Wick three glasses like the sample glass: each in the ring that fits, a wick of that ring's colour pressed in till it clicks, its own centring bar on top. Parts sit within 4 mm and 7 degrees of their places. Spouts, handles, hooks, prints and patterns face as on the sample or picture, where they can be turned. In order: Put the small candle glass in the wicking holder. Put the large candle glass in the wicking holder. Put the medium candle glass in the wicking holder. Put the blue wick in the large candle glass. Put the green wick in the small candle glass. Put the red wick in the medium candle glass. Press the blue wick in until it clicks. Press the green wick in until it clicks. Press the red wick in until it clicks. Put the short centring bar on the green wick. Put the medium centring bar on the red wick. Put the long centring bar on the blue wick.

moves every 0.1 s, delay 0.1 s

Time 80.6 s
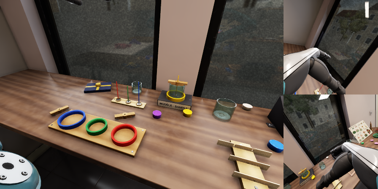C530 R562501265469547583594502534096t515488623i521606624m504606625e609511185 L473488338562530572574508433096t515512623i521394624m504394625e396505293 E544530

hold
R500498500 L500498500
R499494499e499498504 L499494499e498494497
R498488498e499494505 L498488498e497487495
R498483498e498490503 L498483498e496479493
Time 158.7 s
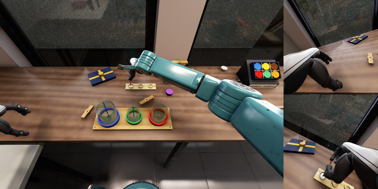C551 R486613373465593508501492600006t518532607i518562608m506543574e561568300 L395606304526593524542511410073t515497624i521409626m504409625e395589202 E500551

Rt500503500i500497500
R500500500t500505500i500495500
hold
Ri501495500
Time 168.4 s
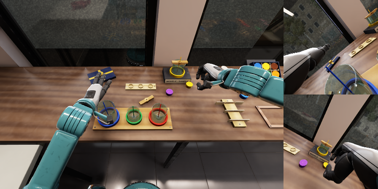C551 R562600348479595525511477597008t518530607i518563608m506544574e626558265 L461613337501590545505544411030t556396574i527357597m504346602e427611236 E500551

L507504503
L501501500501501500500
hold
hold
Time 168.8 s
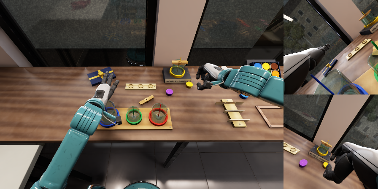C551 R562600348479595525511477597008t518530607i518563608m506544574e626558265 L465614339499588547500547412030t556396574i527357597m504346602e429611237 E500551

hold
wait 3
L500500501
hold
hold
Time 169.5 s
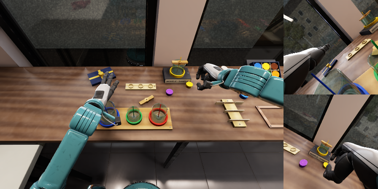C551 R562600348479595525511477597008t518530607i518563608m506544574e626558265 L465614339500588547500547412030t556396574i527357597m504346602e429611237 E500551

hold
L501508500
L501516500
L500516500
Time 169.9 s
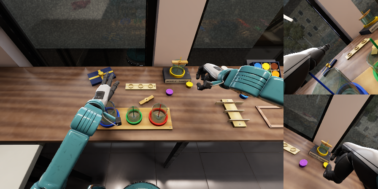C551 R562600348479595525511477597008t518530607i518563608m506544574e626558265 L465617339500588547500547412030t556396574i527357597m504346602e429611237 E500551

L500513500
L500512500
L500515500499499500500
L499519500
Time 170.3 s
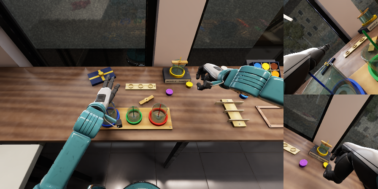C551 R562600348479594525511477597008t518530607i518563608m506544574e626558265 L465620340500588547500547412030t556396574i527357597m504346602e429612236 E500551

L499522500
L499522501
hold
hold
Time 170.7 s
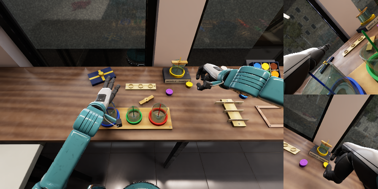C551 R562600348479594525511477597008t518530607i518563608m506544574e626559266 L465621339501590544500544410030t556396574i527357597m504346602e429611237 E500551

hold
L498506503
L499492503e499500498
L503480504e493497507
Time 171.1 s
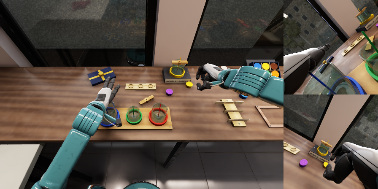C551 R562600348479595525511477597008t518530607i518563608m506544574e626558265 L465621339501591542500542409030t556396574i527357597m504346602e429611237 E500551

L510474501e497497513
L526484499503500500500e508499515
L541498500e512498519
L548510501e511496524
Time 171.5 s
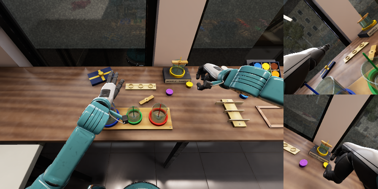C551 R562600348479595525511477597008t518530607i518563608m506544574e626558265 L471613339500589546501546411030t556396574i527357597m504346602e430611242 E500551

L548516500e510495525
L539518499e510496520
L527516499e510498510
L514510500
